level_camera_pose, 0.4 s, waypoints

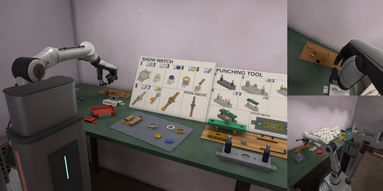R -235 452 1379, 8 100 2, 66 -7 75, 1, tips 24 50 155, 26 83 157, 8 61 106, -14 57 93, -30 55 84. Base. Camera 539, 0 35 93, 100 0 0
R441613595508600502566493575001t500500500i500500500m500500500r500500500l500500500 B500500500

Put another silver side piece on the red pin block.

R435617618508599507568489572001i499500500m501500500
